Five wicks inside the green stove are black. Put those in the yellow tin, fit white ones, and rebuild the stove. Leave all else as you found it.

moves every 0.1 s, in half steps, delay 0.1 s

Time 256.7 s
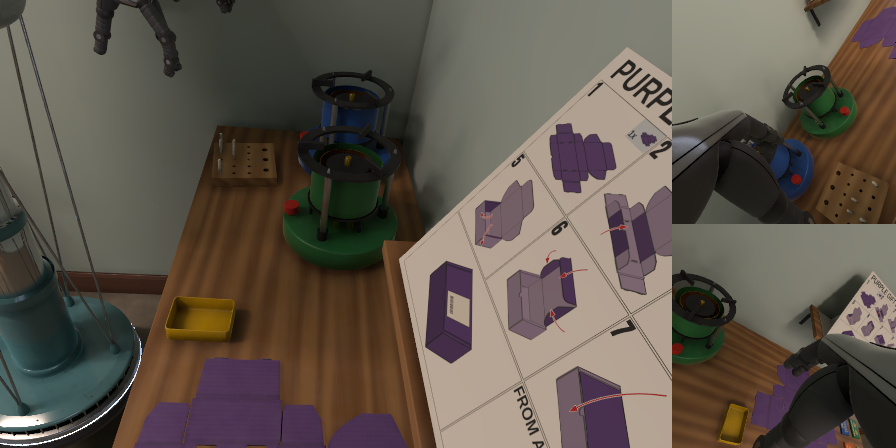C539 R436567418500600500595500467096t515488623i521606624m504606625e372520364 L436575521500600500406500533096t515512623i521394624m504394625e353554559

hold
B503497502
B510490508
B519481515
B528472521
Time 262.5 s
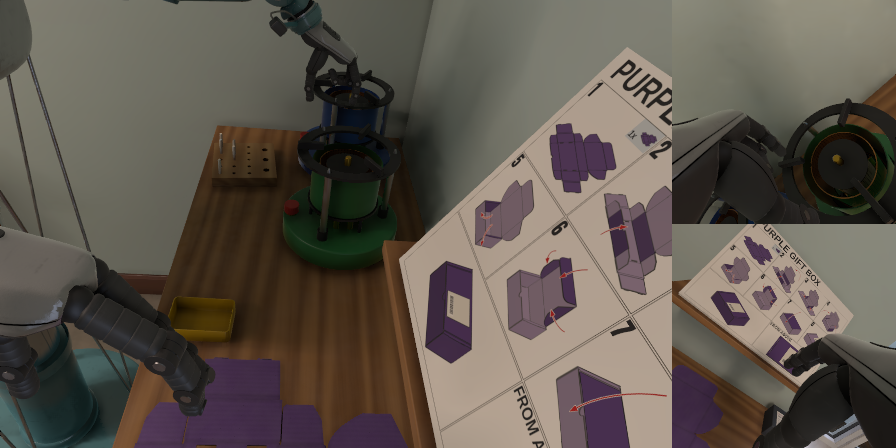C539 R471567292529596496595471489096t515488623i521606624m504606625e367506275 L508599470500600500400500496046t515495625i516412626m506456574e412552483

hold
R500498500
Re499502498 Le501506497
hold
Re497508499 Le503514501
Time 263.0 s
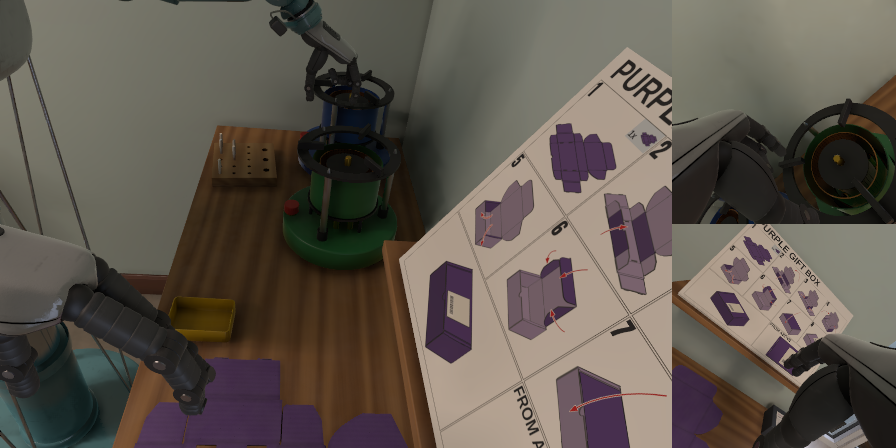C539 R471567292529596496595471489096t515488623i521606624m504606625e367506275 L508599470500600500400500496046t515495625i516412626m506456574e412553483

Re497510497 L502498499e502516504
Re495514498 L500498500e503518503
Re495514498 Le503518503
Re495516498 Le504522505
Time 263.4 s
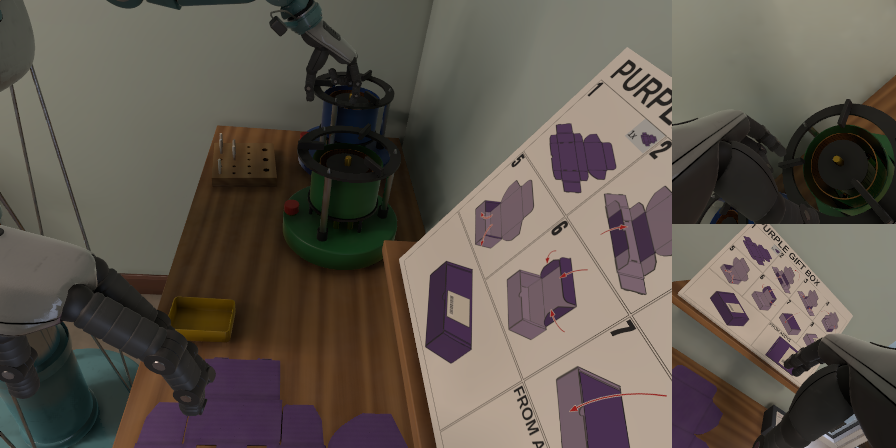C539 R471567292529596496595471488096t515488623i521606624m504606625e366508275 L508599470500600500400500496046t515495625i516412626m506456574e413556483

R501498502e495518498 Le504524505
Re495520498 Le506526504
Re495520498 Le506528504
Re495524498 Le507530506
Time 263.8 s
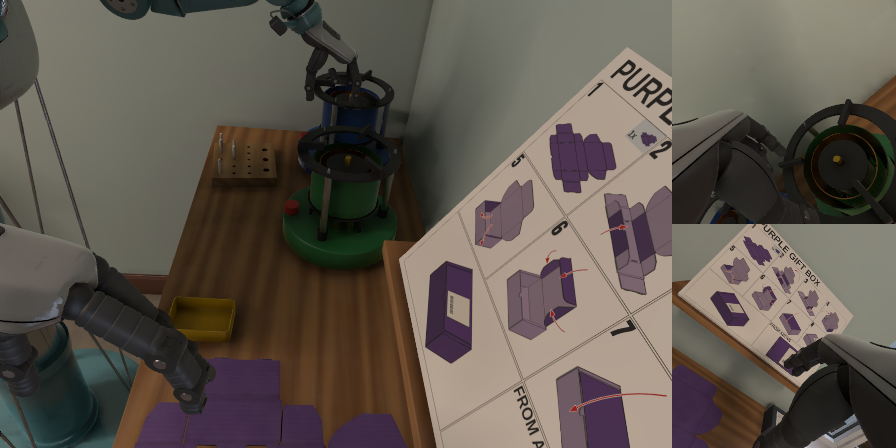C539 R471567292529596496595471488096t515488623i521606624m504606625e366512275 L508599470500600500400500496046t515495625i516412626m506456574e413561484

Re495526498 Le509530505
Re495528498 Le511532504
Re495530498 L502498499e511532504
Re495532498 Le512532503
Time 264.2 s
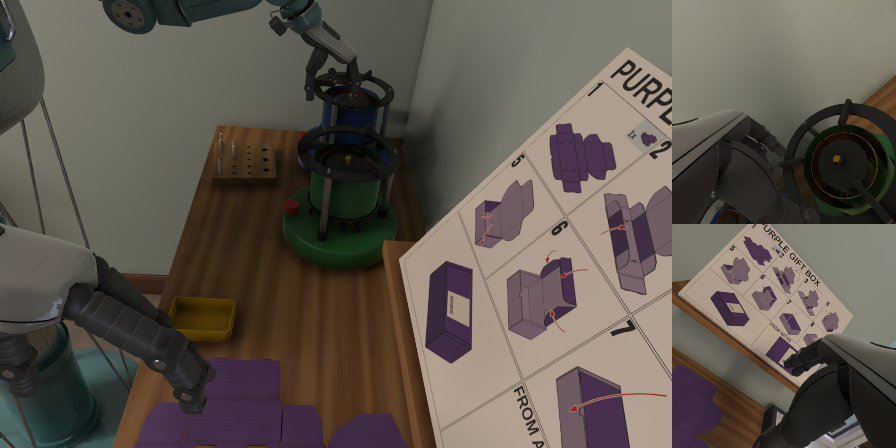C539 R471567292529596496595471489096t515488623i521606624m504606625e365517274 L508599470500600500400500496046t515495625i516412626m506456574e415568485

Re497532497 Le512532503
Re497532497 Le512532503
Re497532499 Le514532502
R500498500e499532498 Le514532502
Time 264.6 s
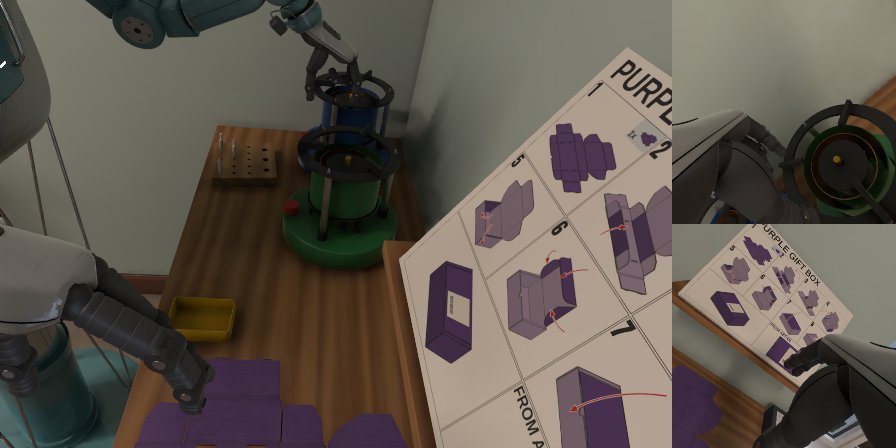C539 R471567292529596496595471488096t515488623i521606624m504606625e364524274 L508599470500600500400500496046t515495625i516412626m506456574e417575486

Re499534498 Le514532502
Re499534498 L500498500e517530503
Re502536499 Le517530503
Re502536499 Le518530501
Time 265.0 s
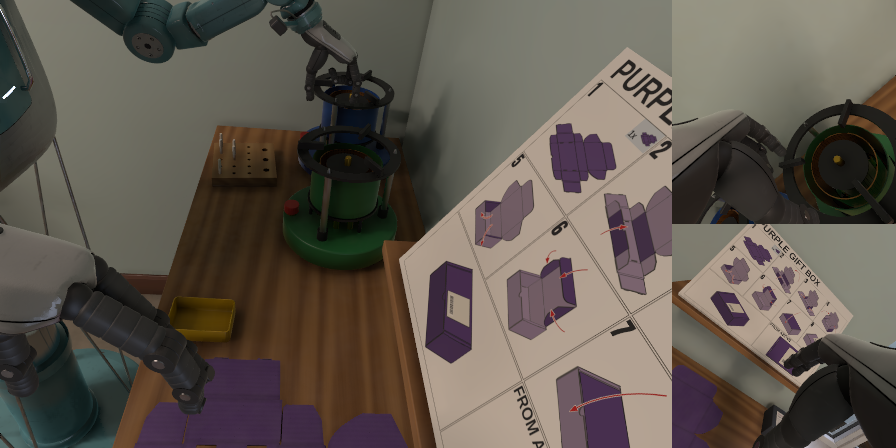C539 R471566292529596496595471489096t515488623i521606624m504606625e364531273 L508599470500600500400500496046t515495625i516412626m506456574e420581486

Re504536498 Le518530501
Re504536498 Le519528502
Re506536499 Le519528502
Re506536499 Le520528500
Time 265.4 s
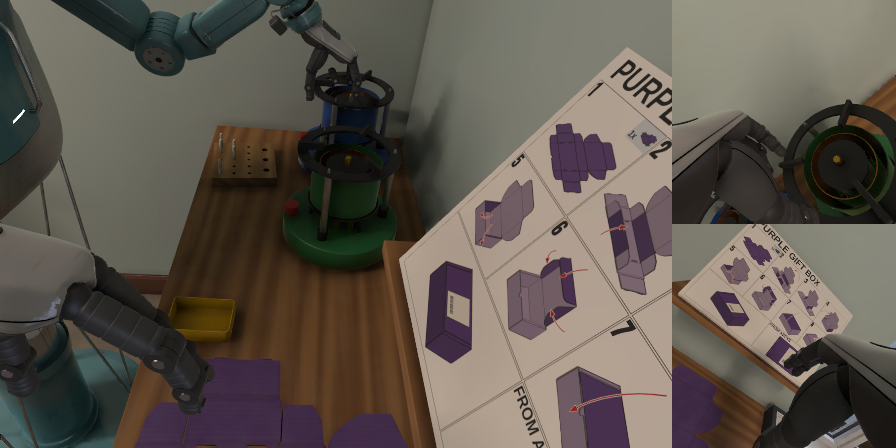C539 R471566292529596496595471489096t515488623i521606624m504606625e365539273 L508599470500600500400500496046t515495625i516412626m506456574e424588487

Re508536498 Le520528500
Re508536498 Le520526500
Re509534500 Le521524502
Re511534499 Le522524501
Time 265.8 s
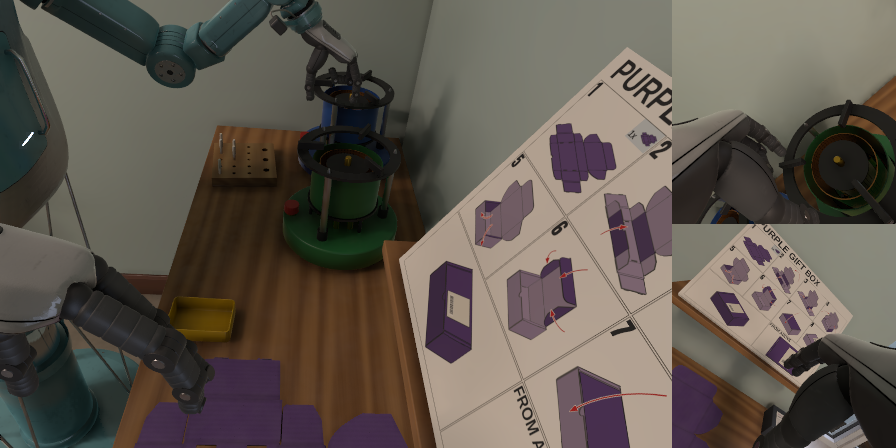C539 R471566292529596496595471489096t515488623i521606624m504606625e367546273 L508599470500600500400500496046t515495625i516412626m506456574e428593487

R500502500e511536499 L500502500e522526499
Re513536499 Le523524498
Re513536500 Le523522498
Re515534500 Le524522500
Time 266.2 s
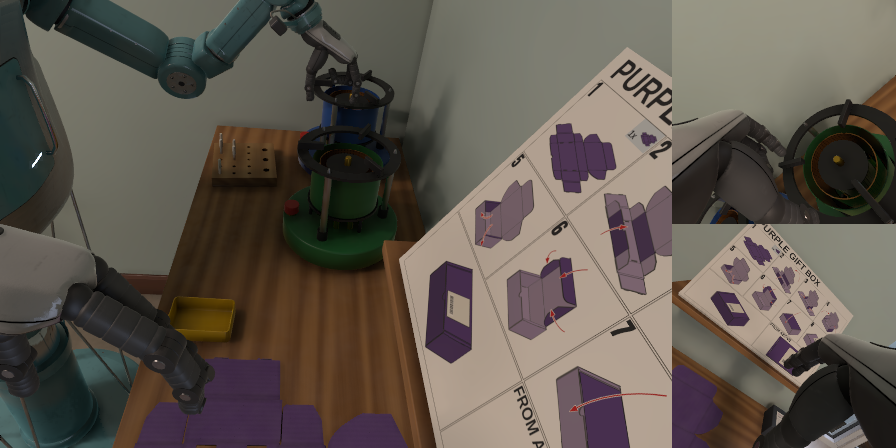C539 R470567292529596496595471489096t515488623i521606624m504606625e369554273 L508599470500600500400500496046t515495625i516412626m506456574e433599486

Re515532500 Le523520498
Re513528500 Le519518498
Re512524501 Le517514499
Re511520499 Le513512500
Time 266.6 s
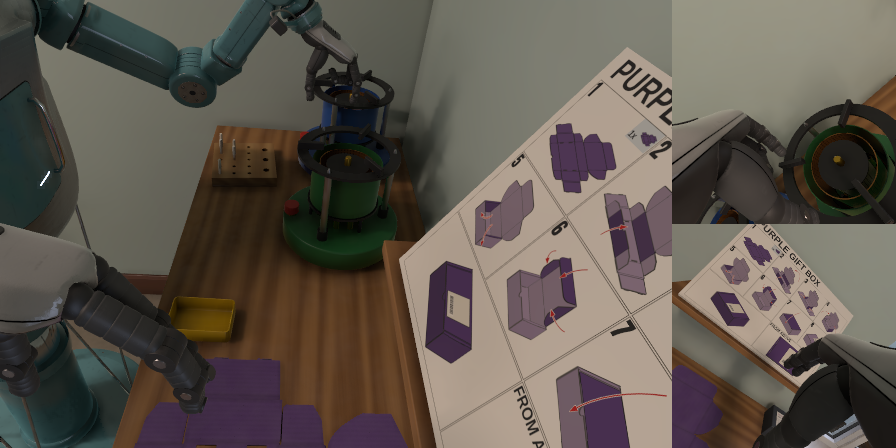C539 R471566292529596496595471489096t515488623i521606624m504606625e372560273 L508599470500600500400500496046t515495625i516412626m506456574e438603486

R500502500e509518500 L500502500e513510499
Re507516501 Le511510499
hold
Re506512499 Le506506499
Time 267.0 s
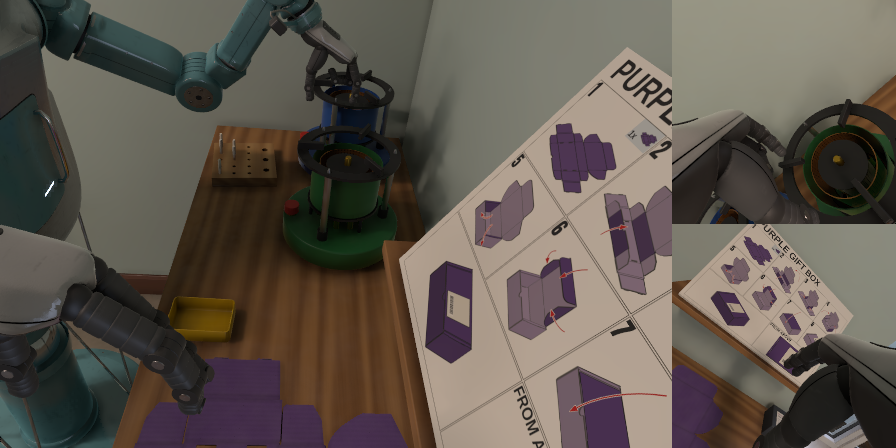C539 R470567292529596496595471488096t515488623i521606624m504606625e375564273 L508599470500600500400500496046t515495625i516412626m506456574e440605486

L500502500
R502504499500500500500
Re502504499 Le504502500
hold
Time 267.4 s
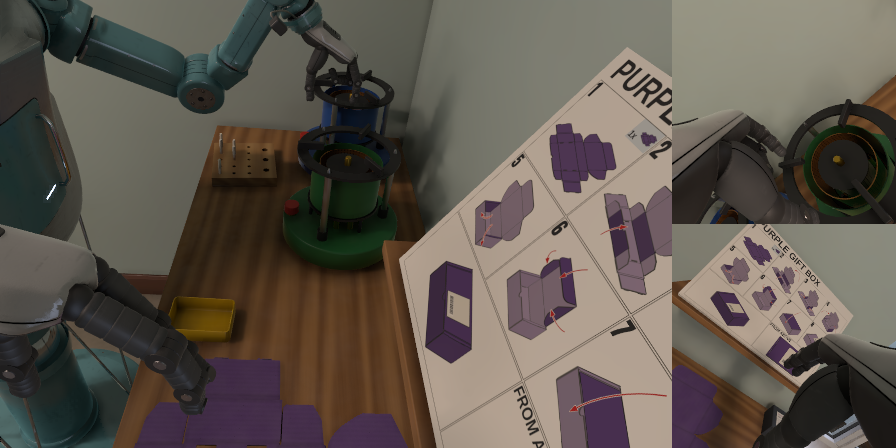C539 R471567292529596496595471488096t515488623i521606624m504606625e376566273 L508599470500600500400500496046t515495625i516412626m506456574e441606486

hold
hold
hold
hold
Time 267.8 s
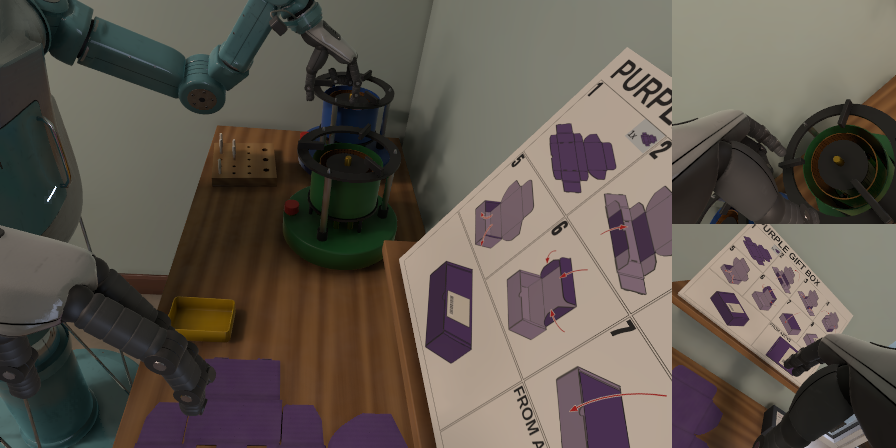C539 R471567292529596496595470488096t515488623i521606624m504606625e376566273 L508599470500600500400500496046t515495625i516412626m506456574e442606486

L495508494
L487516482500498500500
L475532465
L467546452500498500500
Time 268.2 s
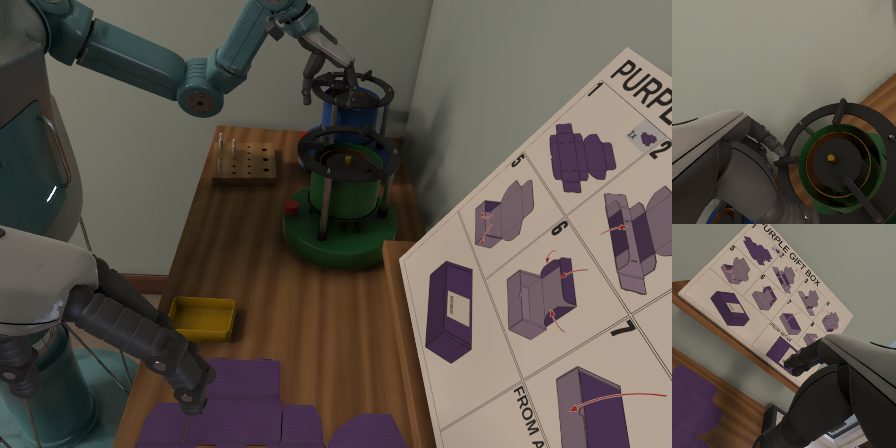C539 R471567292529596496595471488096t515488623i521606624m504606625e376566273 L506601468500600500400500495046t515495625i516412626m506456574e441608485

R500500500 L465556452501496502500
L471560461
L483554477
L494546492
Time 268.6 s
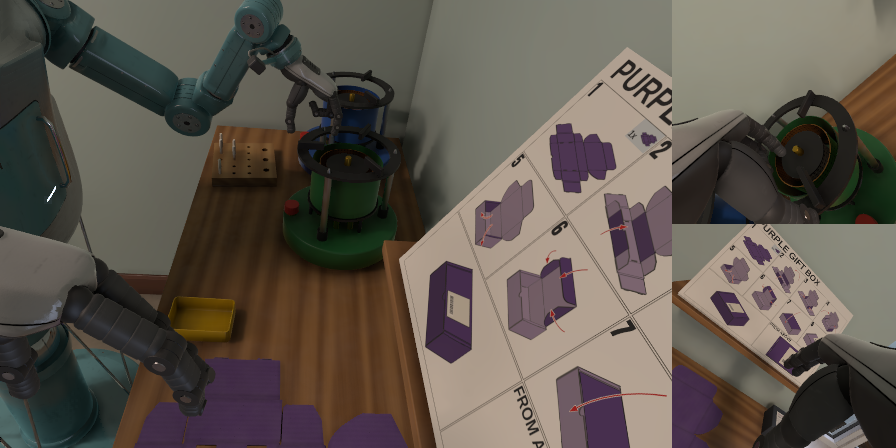C539 R471567292529596496595471488096t515488623i521606624m504606625e376566273 L499613459500600500400500493046t515495625i516412626m506456574e436618482

L499534498
L500526500
L500514500
hold
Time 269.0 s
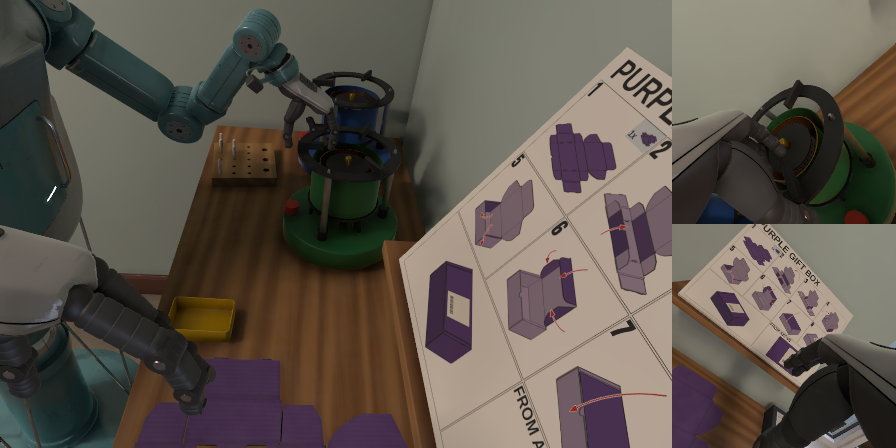C539 R471567292529596496595471488096t515488623i521606624m504606625e376566273 L499619458500600500400500493046t515495625i516412626m506456574e432622482

hold
Li500501500
Lt500497500i500503500
hold
Li500503500
Lt500498500i500504500
Lt500498500
Lt500498500i500504500
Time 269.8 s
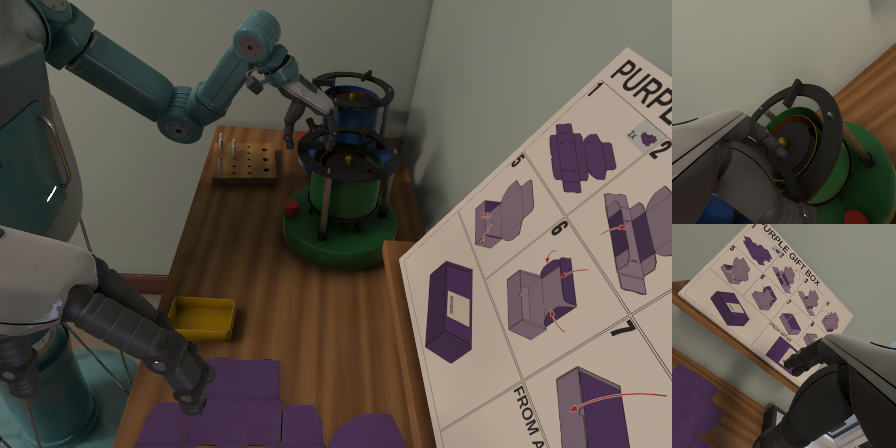C539 R471567292529596496595471488096t515488623i521606624m504606625e376566273 L499620458499600500400500493040t515492625i516416626m506456574e431623482

Lt500497500i500504500
Li499504500
Lt500498500i500505500
Lt500497500i500499500
hold
Lt500496500
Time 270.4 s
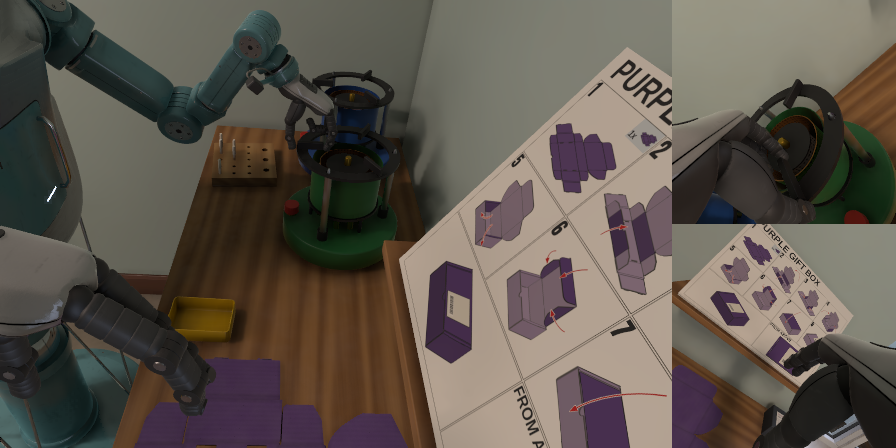C539 R471567292529596496595471488096t515488623i521606624m504606625e376566273 L499620458499600500400500493034t515488625i515420626m506456574e432623482

Lt500496500
Lt500496500
Lt500496500
Lt501481497i501519497m500500499
Lt503462488i504539488m500500497
Lt506449477i507552477
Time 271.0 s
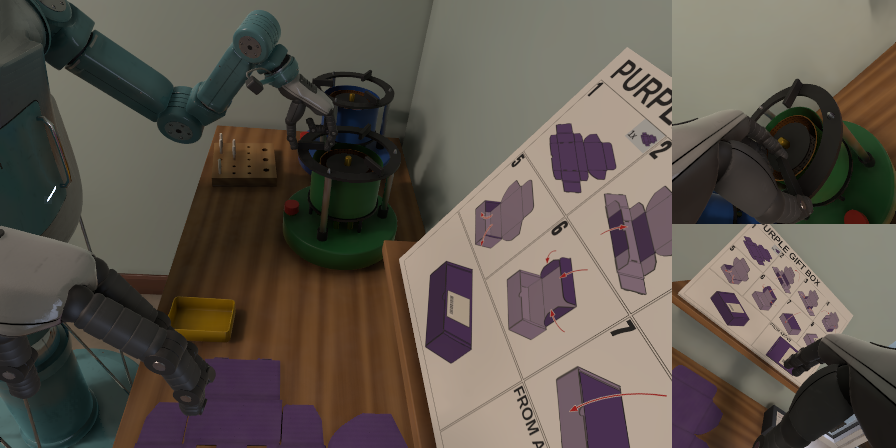C539 R471567292529596496595471488096t515488623i521606624m504606625e376566273 L499620458499600500400499493029t515482625i515420626m506456574e431623482

L500490500m500500497
L500480500t506448475i508553475m500500497
L500464500t505450476m500500497
L500452500499504498500i508555474m500500497
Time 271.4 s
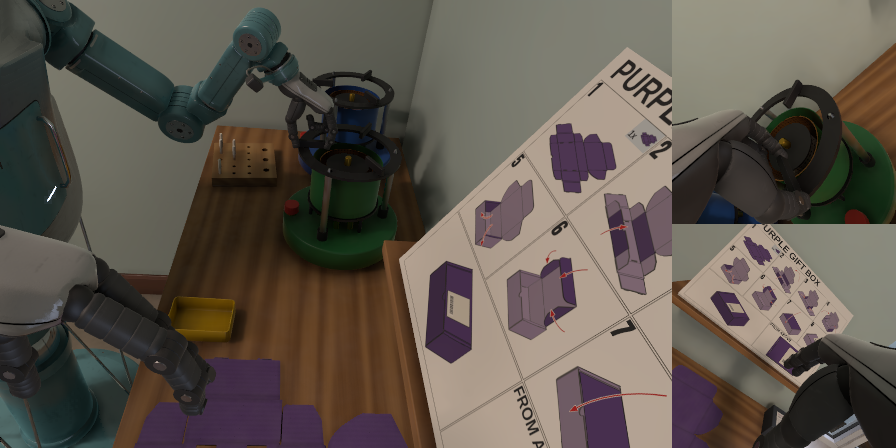C539 R471567292529596496595471488096t515488623i521606624m504606625e376566273 L499619458499600500400499493026t516479624i515420625m506456571e432622482

L492440497499514498500e523460525
L481434493501526497500t505455478i508558474m500500497e519448555
L464446493501532497500e507456567
L448466489499534498500m500500497e493474561
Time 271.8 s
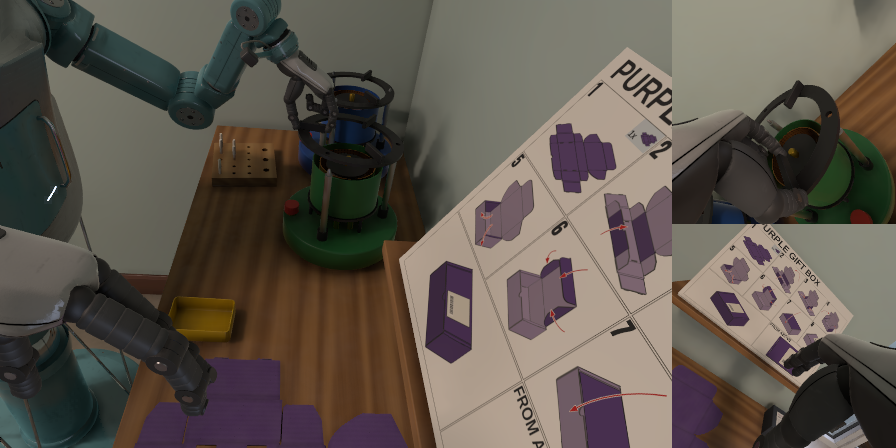C539 R471567292529596497595471488096t515488623i521606624m504606625e376566273 L497607458499600500400499503024t515476623i515416625m506456567e437614487

L442484485499538498500e482488557
L440494484499540498500e476492557
L440500484499540498500i508559474m500499499e473490561
L442500485497540499500e472486559
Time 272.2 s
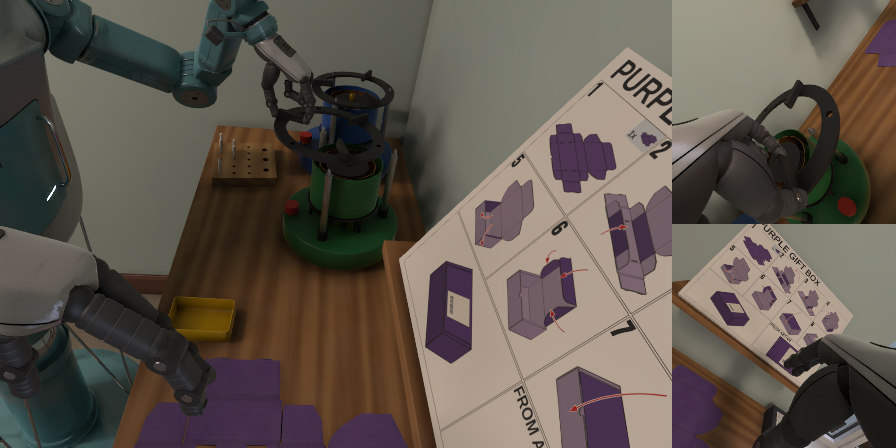C539 R471567292529596497595471488096t515488623i521606624m504606625e376566273 L486603455499600501404499529024t515476623i515416625m506456564e435609499

L447502485497538499500e473486552
L452504487497536499500e473488546
L460518490497536499500e468494546
L470532492497538499500e463500544
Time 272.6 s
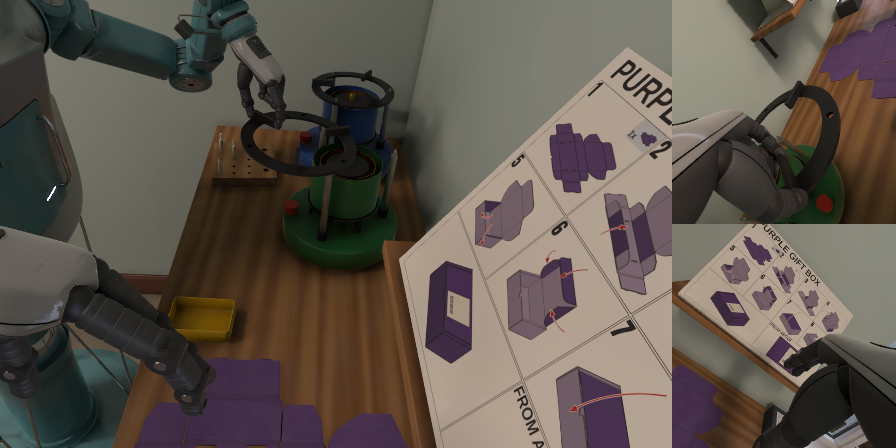C539 R471567292529596497595471488096t515488623i521606624m504606625e376566273 L476604452499600501414499551025t515476623i515416625m506455563e429606509

L478546495499538498500e462510533
L485548496499540498500
L487550495497540499500
L488550497497540499500
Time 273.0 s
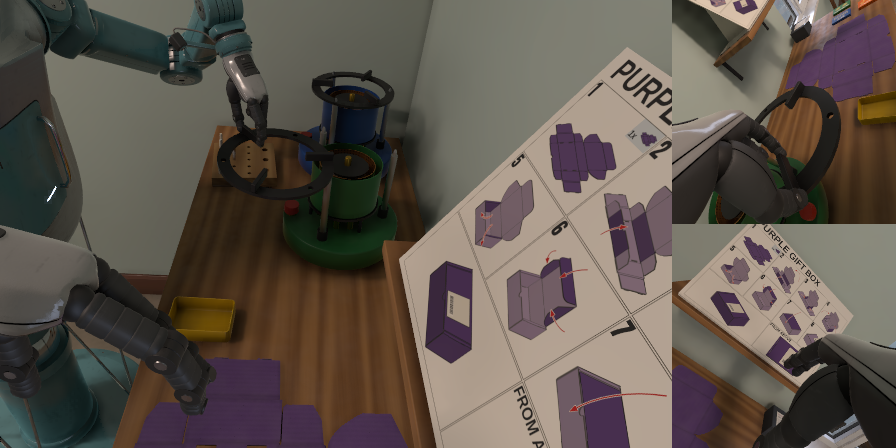C539 R471567292529596496595471488096t515488623i521606624m504606625e376566273 L469613451500600501434499576025t515476623i515416625m506455563e422607516

L488552497497538499500
L488552497497538499500
L488554497497540499500
L488556497497540499500
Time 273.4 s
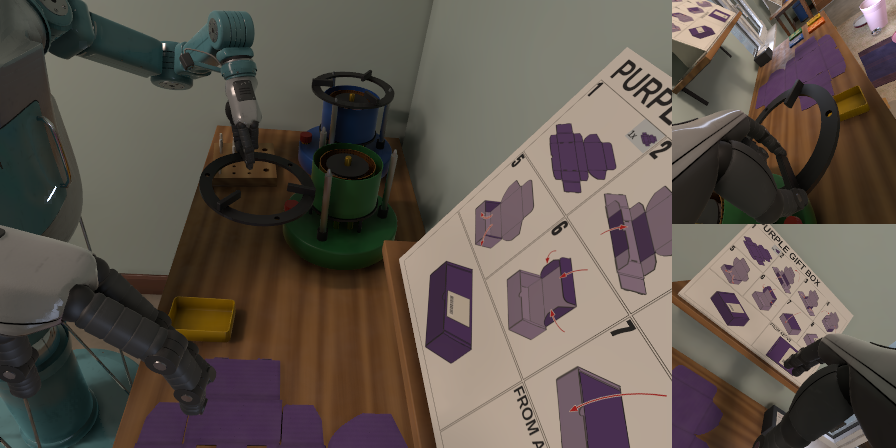C539 R471567292529596496595471488096t515488623i521606624m504606625e376566273 L467623450499600501455499589025t515476623i515416625m506455563e417612517

L489560496499540498500
L492564497499538498500
L493572499498538501500
L495580498498538501500
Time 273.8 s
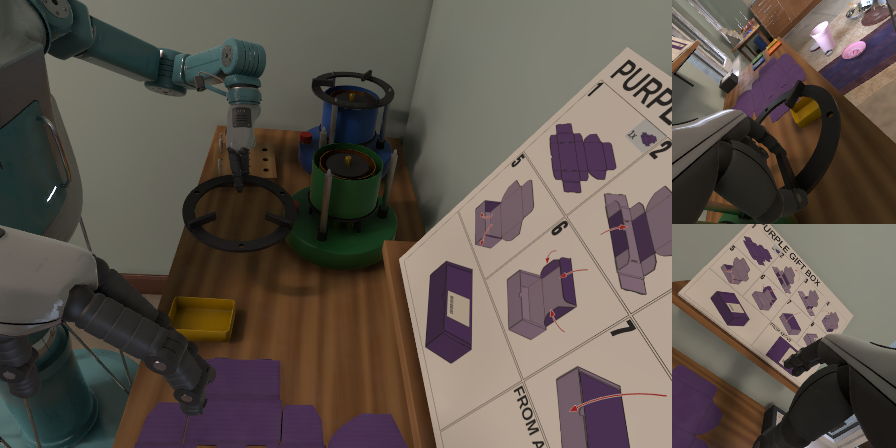C539 R471567292529596496595471488096t515488623i521606624m504606625e376566273 L465638449500600501486499599025t515476623i515416625m506455563e415615516

L497592499497526499500
L499600498497512499500
L498592501
L498574501
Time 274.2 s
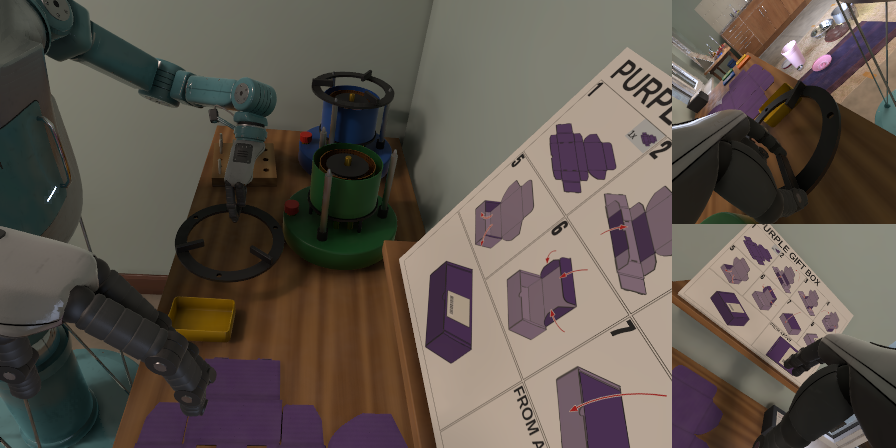C539 R471567292529596496595471488096t515488623i521606624m504606625e376566273 L464657449499600501506499600025t515476623i515416625m506455563e412621513

L500554500
L499538498
L500526500
L500518500
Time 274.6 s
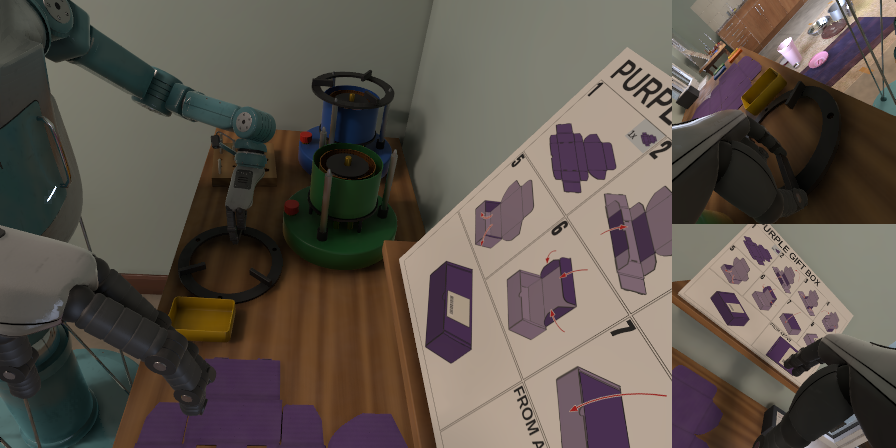C539 R471567292529596496595471488096t515488623i521606624m504606625e376566273 L464671449499600501506499600025t515476623i515416625m506455563e410625511

L500512500
hold
hold
hold
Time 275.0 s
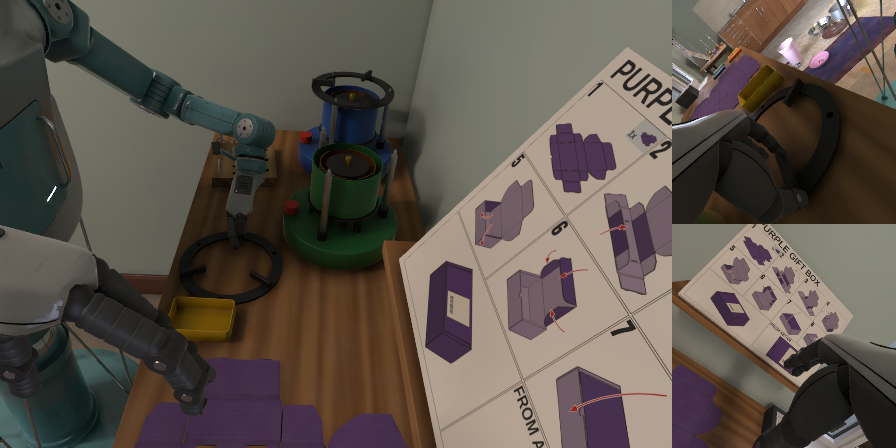C539 R471567292529596496595471488096t515488623i521606624m504606625e376566273 L464673449500600500506500600025t514476624i515417624m506455563e409625510

L500500500t503475492i503533493
Lt500501500i500501500
Li500499500
Lt500499500i500497500
Lt500500499i500497500
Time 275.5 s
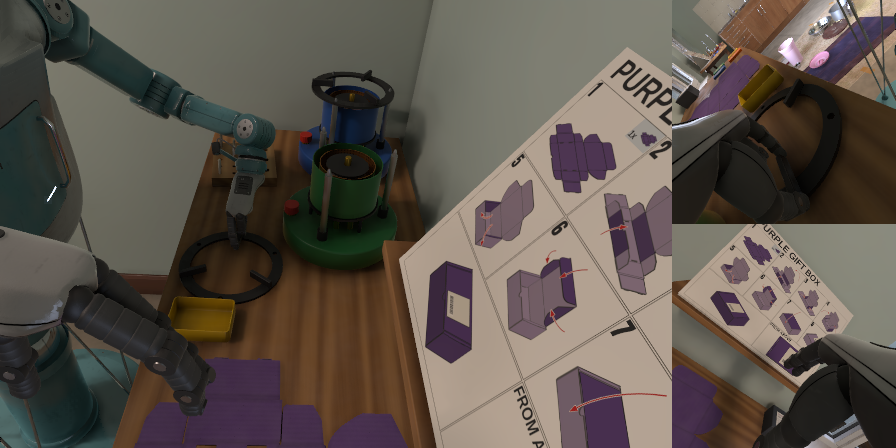C539 R471567292529596496595471488096t515488623i521606624m504606625e376566273 L464674449500600500506500600029t514480624i515416624m506455563e409625510

Lt500501499i500497500
Lt500511500i500492501m500501504
Lt501517501i500491501m500500506
Lt501513501i500495501m500500506
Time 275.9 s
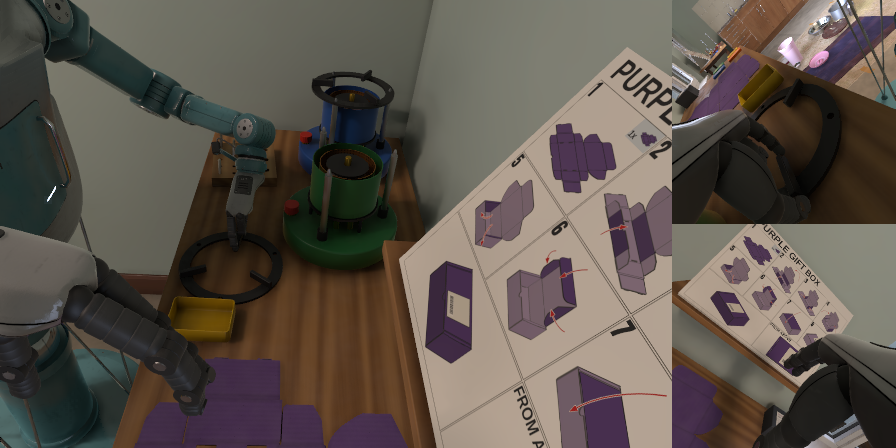C539 R471567292529596496595471488096t515488623i521606624m504606625e376566273 L464673449500600500506500600038t514485624i515409625m506456565e409625510

Li500501500m500500506
Lt500501500i500504500m500501505
Li500505500
Li500504500m500500502
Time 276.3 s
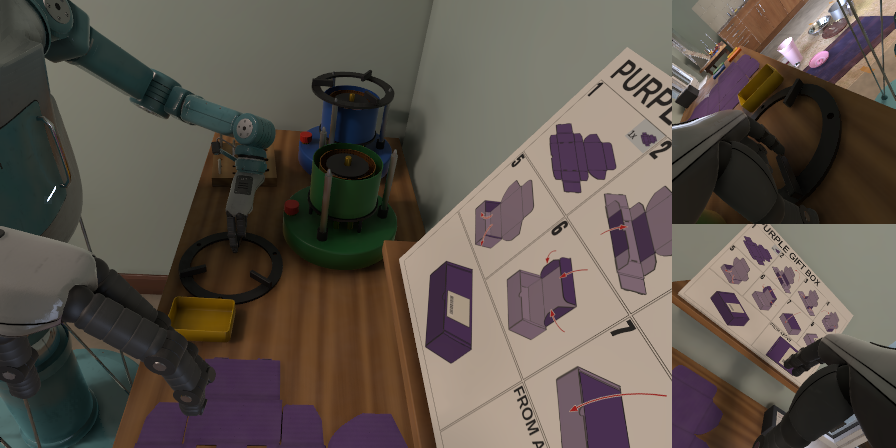C539 R471567292529596496595471488096t515488623i521606624m504606625e376566273 L464673449500600500506500600048t515495624i515408625m506457573e409625510

hold
L500492500
L500476500
L503452501500496500500
L508424503500490500500
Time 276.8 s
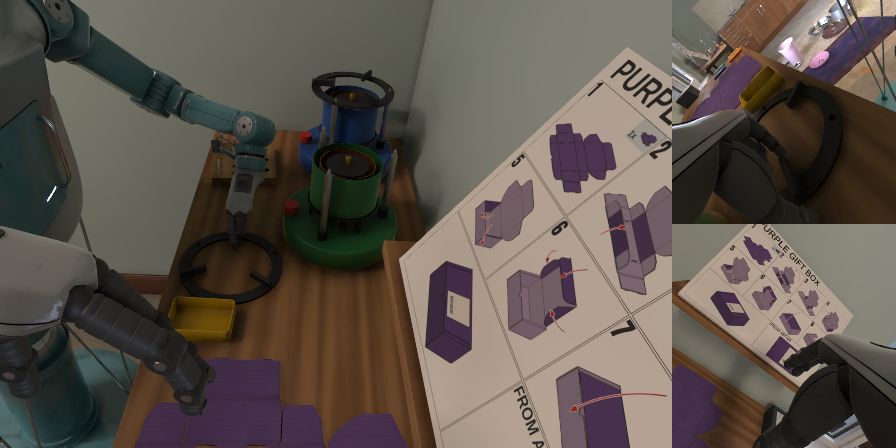C539 R471567292529596496595471488096t515488623i521606624m504606625e376566273 L464671449500600500506500600046t515495624i515412625m506456574e409625511

L520408504500482500500
L532406507500472500500
L542410509500466500500
L545418512500462500500
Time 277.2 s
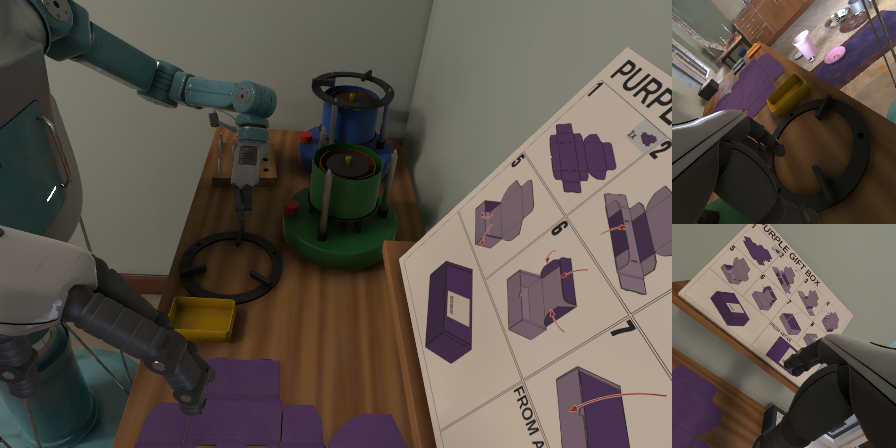C539 R471567292529596496595471488096t515488623i521606624m504606625e376566273 L468654450500600500493500600046t515495624i515412625m506456574e412620514

L544424510500462500500
L543428511500462500500
L543432511500464500500
L545436512500464500500e530482488
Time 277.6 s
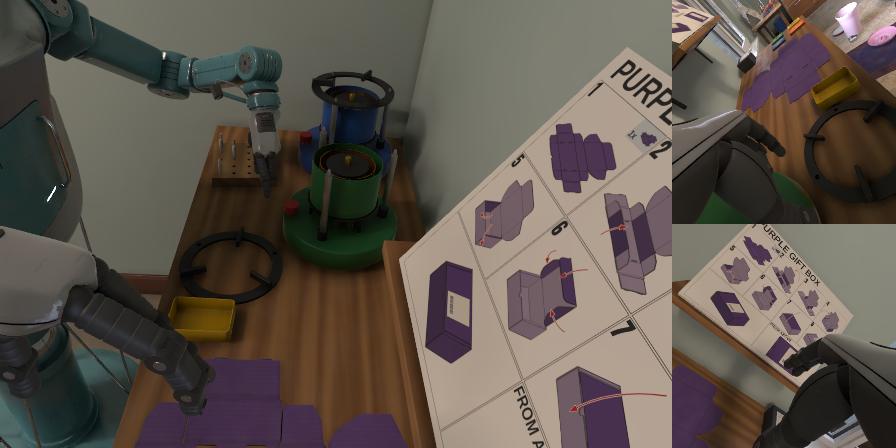C539 R471567292529596496595471488096t515488623i521606624m504606625e376566273 L477637452500600500466500594046t515495624i515412625m506456574e418615514

L547440511500462500500
L550442512500462500500
L554444512500462500500
L560448514502464499500
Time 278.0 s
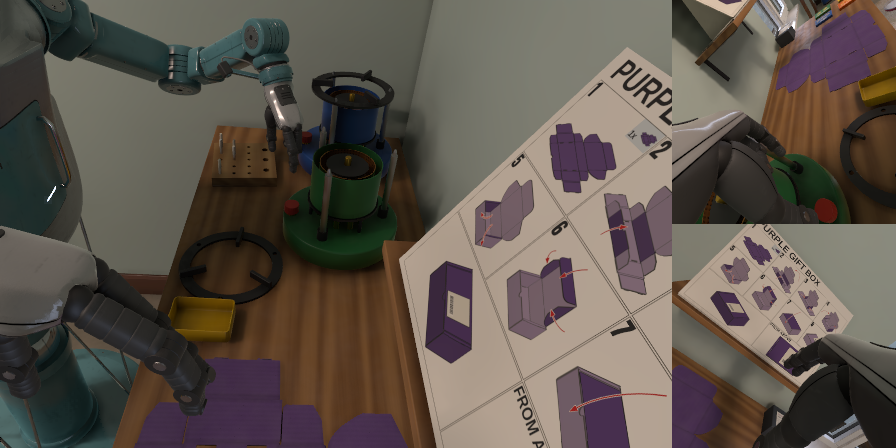C539 R471567292529596496595471488096t515488623i521606624m504606625e376566273 L487624455500600500441500581046t515495624i515412625m506456574e425610512

L565452516502464499500
L572454517500462500500
L579458519500464500500
L587464521501466497500
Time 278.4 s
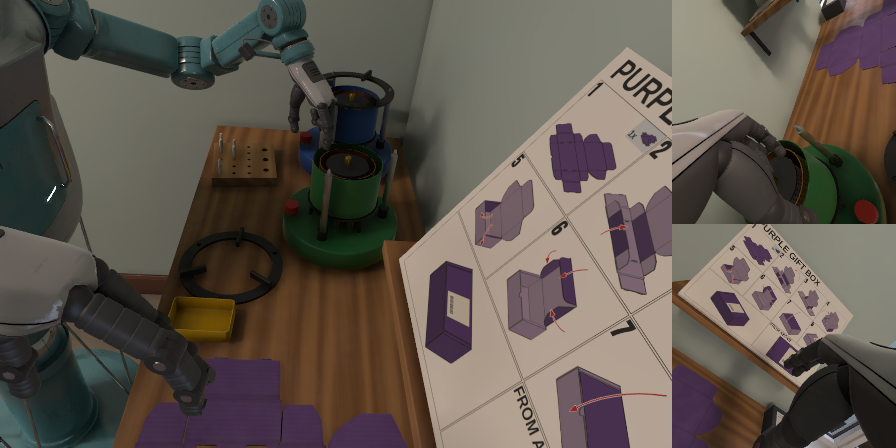C539 R471567292529596496595471488096t515488623i521606624m504606625e376566273 L501613458499600500422499562046t515495624i515412625m506456574e433604507

L577474519501472497500
L558482515502480499500
L533492509502490499500
hold
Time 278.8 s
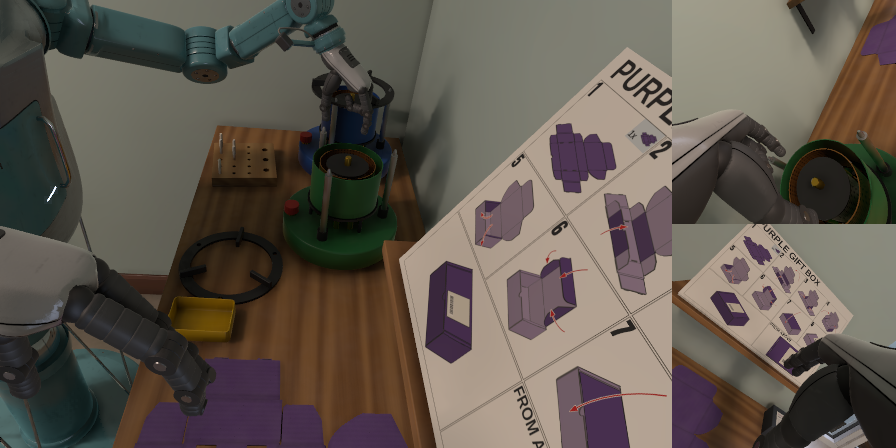C539 R471567292529596496595471488096t515488623i521606624m504606625e376566273 L516607462499600500411499545046t515495624i515412625m506456574e441596500

L503500501499500498500
hold
hold
hold
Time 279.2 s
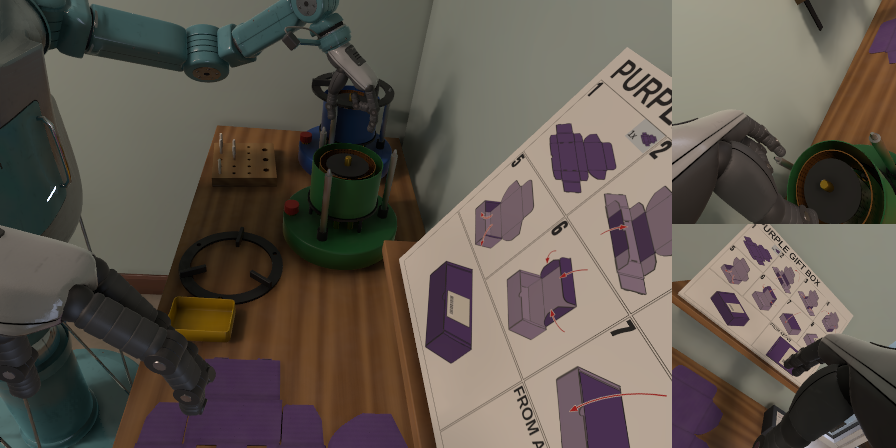C539 R471567292529596496595471488096t515488623i521606624m504606625e376566273 L518607463499600500410499544046t515495624i515412625m506456574e442595499

Lt500502500i501497500m500500504
Lt500507500i504492500m499496522
Lt500513500i506488500m498473543
Lt500514499i506487499m499448545
Lt500510498i505491498m501444527
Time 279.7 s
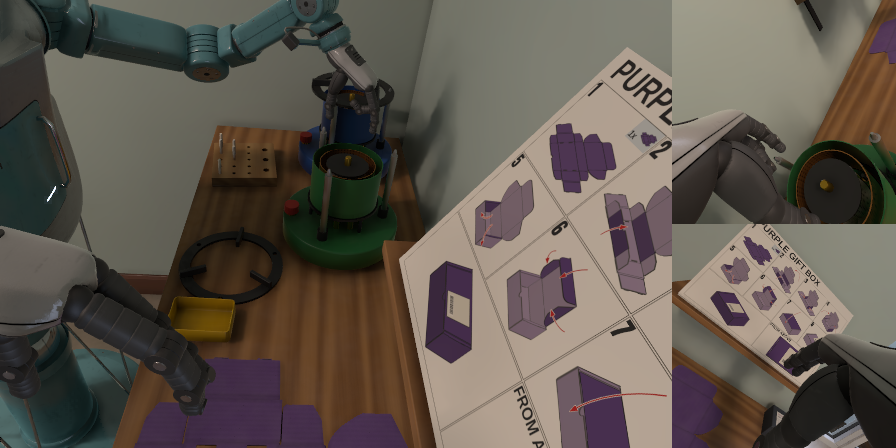C539 R471567292529596496595471488096t515488623i521606624m504606625e376566273 L518607463500600500410499544059t515502625i519404626m505452598e441595499

Li503495499m502464507
Lm502483499
hold
hold
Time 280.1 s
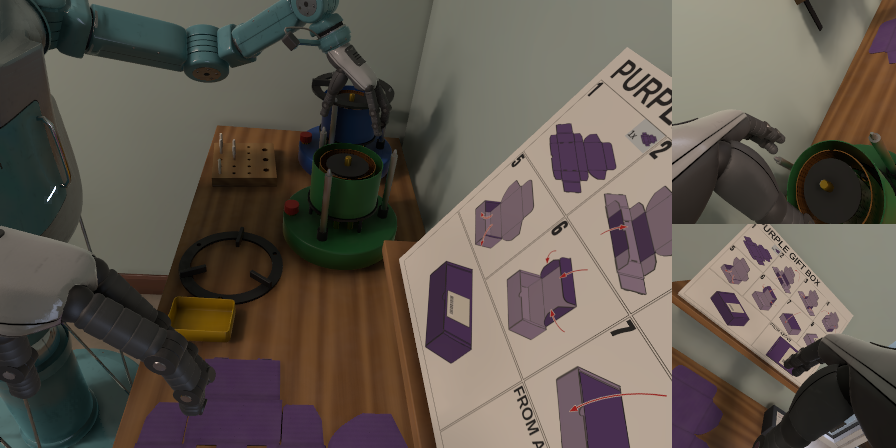C539 R471567292529596496595471488096t515488623i521606624m504606625e376566273 L518607463499600500410499544096t515512623i524394624m506397625e441595499

hold
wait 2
L501504497t500491501i500503501m500505500
L501508497t500486501i500509501m500510500
L500516496t500484501i500513501m500513500
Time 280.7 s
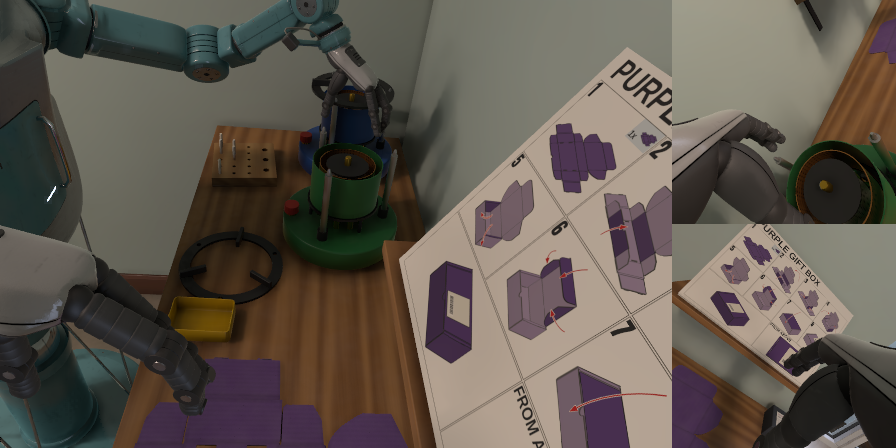C539 R471567292529596496595471488096t515488623i521606624m504606625e376566273 L518607462500600500410499544096t515507624i524396625m507397625e441596499

L501522493t500486500i500512500m500513500
L500530491t500486501i500511500m500513501
L500538491t500487500i500512500m500512500
L501542493t500487500i500512500m500512500
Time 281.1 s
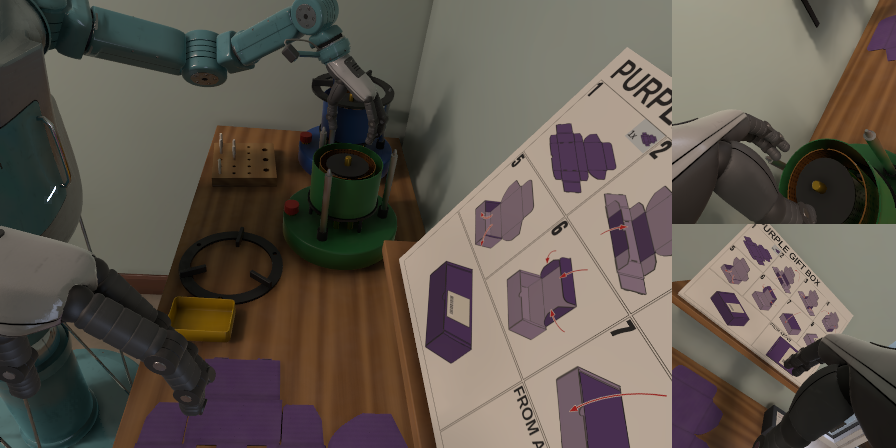C539 R471567292529596496595471488096t515488623i521606624m504606625e376566273 L518611461499600500410499544065t515491624i524410625m507412625e441598499

L502542495499500498500t500490500i500511500m500512500
L501538497t500492500i500512500m500511500
L499530498t501497500i500503500m500502500
L500522500t502479494i499511498m499510497
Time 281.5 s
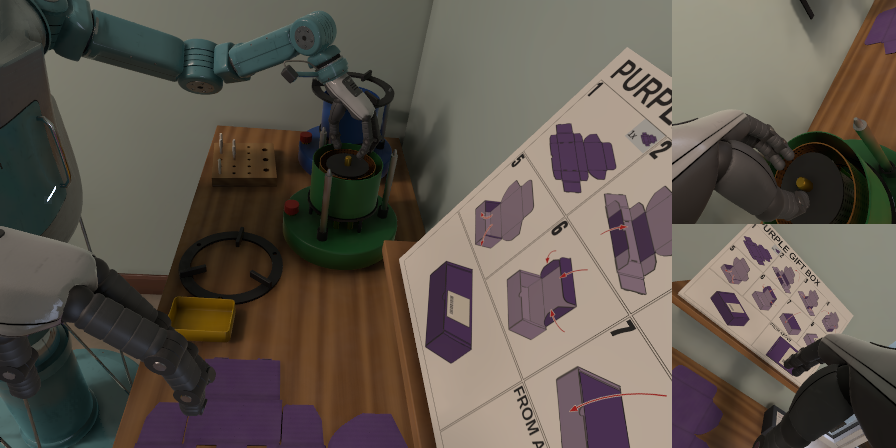C539 R471567292529596496595471488096t515488623i521606624m504606625e376566273 L518621460500600500410500544035t515477624i524427626m507428625e439603499

L500520500t500499500i500503500m500503500
L500518500t501485496i499510498m500509498
L500516500t499509503i501499501m500498502
L500514500t500508502
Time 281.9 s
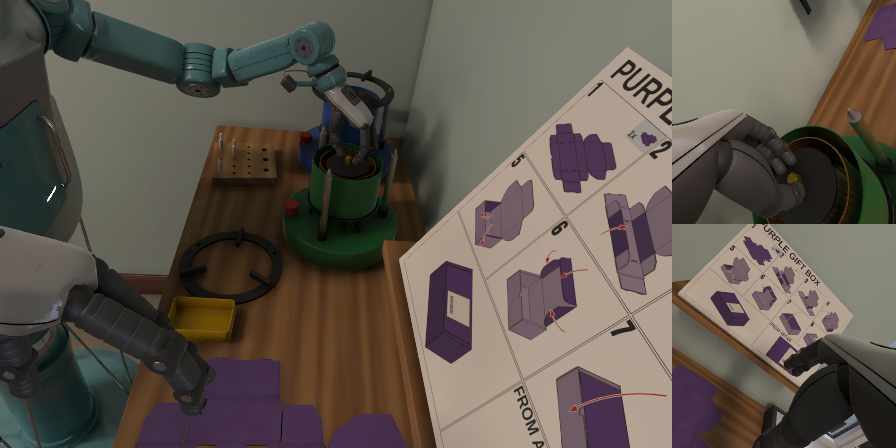C539 R471567292529596496595471488096t515488623i521606624m504606625e376566273 L518625460500600500410500544016t516466622i523434624m506434624e437605499

L500510500t499511502
Lt500505500
L500502500t500501500
hold
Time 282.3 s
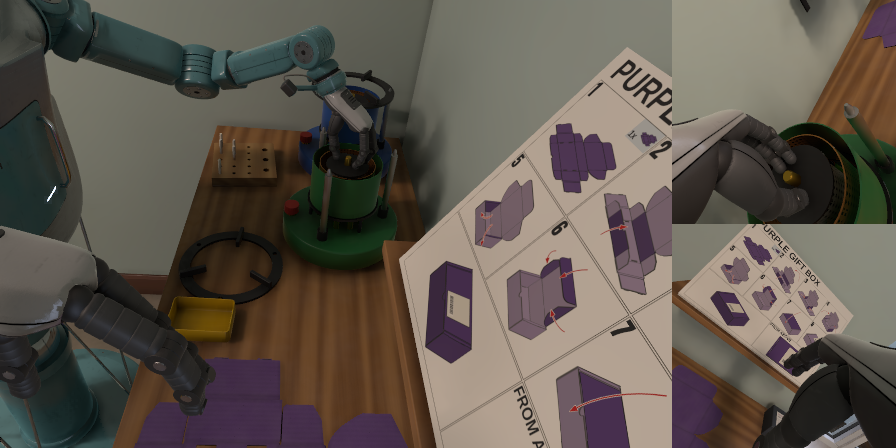C539 R471567292529596496595471488096t515488623i521606624m504606625e376566273 L518627460500600500410500544030t515476624i524431626m506431626e437606499

L500500500
hold
Lt500494500i500506500m500506500
hold
Lt500495500i500506500m500506500
Lt500495500i500506500m500506500
